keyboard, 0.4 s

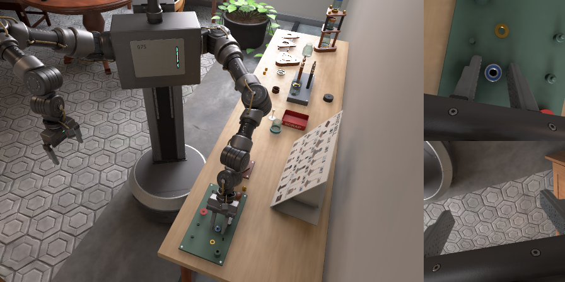R -498 802 743, 0 100 0, -41 0 -91, 110. L 54 1020 561, -18 87 -47, -93 0 36, 34. Base. Camera 1764, 2 70 71, 100 -3 0

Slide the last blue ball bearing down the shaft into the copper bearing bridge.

L> a1 x21
